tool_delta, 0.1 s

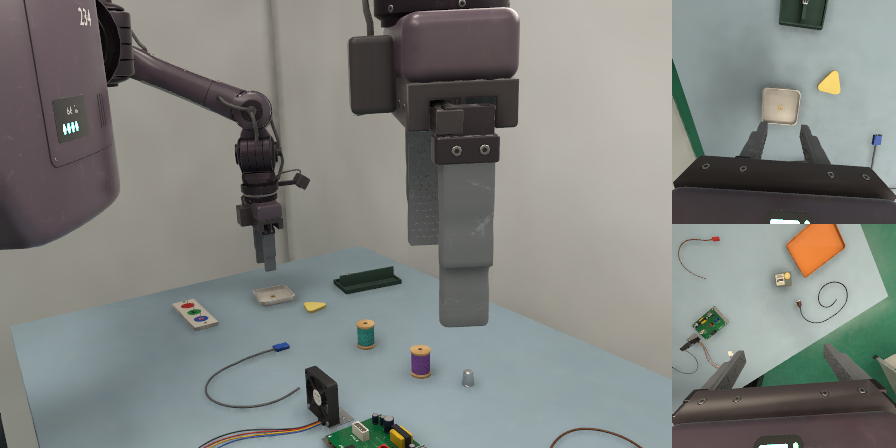R 51 108 319, 0 100 0, 1 0 -100, 110. L -154 385 1153, 0 100 0, 40 0 -92, 45. Base. Camera 1269, -1 27 96, 100 5 0

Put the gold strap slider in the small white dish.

R500500500 L492506480500500500500 B500500500
